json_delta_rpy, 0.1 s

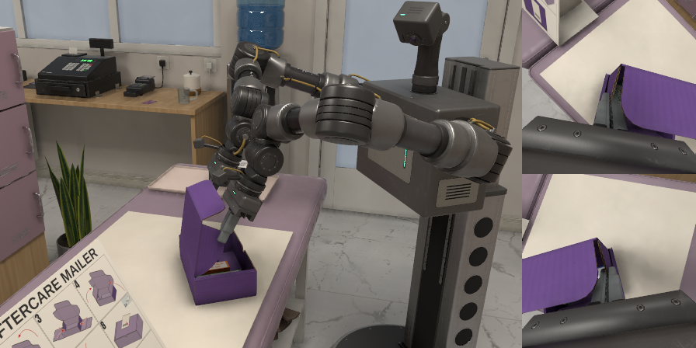R 604 -116 174, 47 -2 -88, -5 -100 -1, 2. L 607 90 173, 47 0 -88, 2 -100 1, 2. Base. Camera 852 1138 736, -29 -89 -36, -95 30 1

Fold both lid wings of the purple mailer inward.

{"right": {"position": {"x": -6.0, "y": 0.0, "z": -6.4}, "rotation": {"roll": 0.3, "pitch": -3.8, "yaw": 0.0}, "grip": 0.04}, "left": {"position": {"x": -5.6, "y": 0.7, "z": -5.4}, "rotation": {"roll": -0.2, "pitch": -3.7, "yaw": 0.4}, "grip": 0.04}}
